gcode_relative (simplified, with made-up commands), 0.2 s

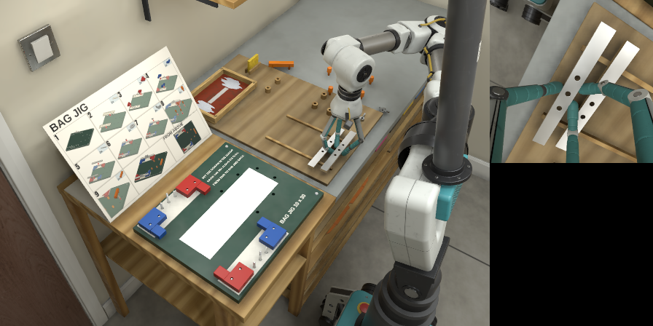R 332 -239 36, 0 1 -100, 100 -7 0, 22, tips 0 -19 199, 13 9 199, -13 10 199. Base. Camera 56 705 1004, 36 -57 -73, -85 -53 -1

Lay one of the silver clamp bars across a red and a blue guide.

G91 G1 X-0.3 Y0.3 Z18.5 A0.0 B0.0 C0.0 S6.6
M100 (middle) 0.0 -1.1 -0.1
